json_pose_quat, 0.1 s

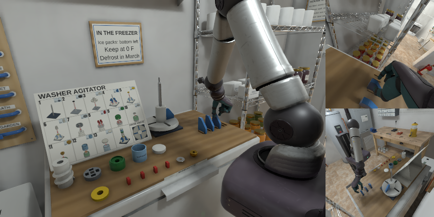R 443 -311 84, 25 -5 -97, -18 -98 0, 13, tips 15 27 124, 15 67 126, 6 44 74, -10 40 66, -21 39 60. Base. Camera -32 487 432, 71 -63 -33, -67 -74 -4
{"arm": {"position": [0.443, -0.311, 0.084], "rotation": [0.012, 0.987, -0.091, 0.129], "gripper": 0.013, "thumb": [0.015, 0.027, 0.124], "index": [0.015, 0.067, 0.126], "middle": [0.006, 0.044, 0.074], "ring": [-0.010, 0.040, 0.066], "little": [-0.021, 0.039, 0.060]}, "base": [0.000, 0.000, 0.000]}

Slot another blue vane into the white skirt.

{"arm": {"position": [0.442, -0.310, 0.066], "rotation": [0.012, 0.988, -0.087, 0.129], "thumb": [0.015, 0.028, 0.124]}}
